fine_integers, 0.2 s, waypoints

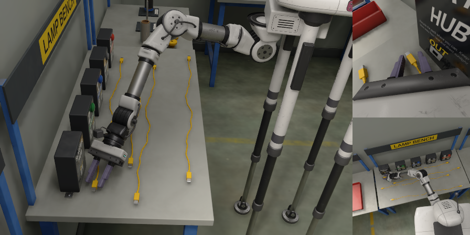R 724 562 20, 23 79 -57, 96 -28 1, 35. Base. Camera 406 1341 899, 8 -80 -60, -99 -14 6
72390,56163,1955,-19002,-14357,-9961,3490,0,0,0

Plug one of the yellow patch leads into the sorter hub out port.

72404,56022,1555,-18919,-14416,-9882,0,-24,-35,-2
